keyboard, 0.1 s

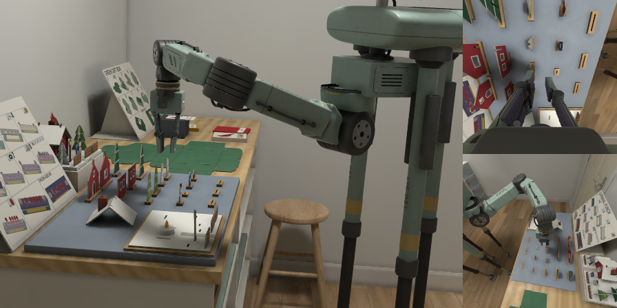R -156 367 1690, 1 100 -1, 100 -1 -9, 20. Base. Camera 516, 1 22 98, 100 -5 0

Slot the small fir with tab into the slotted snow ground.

> a5 f13 w16
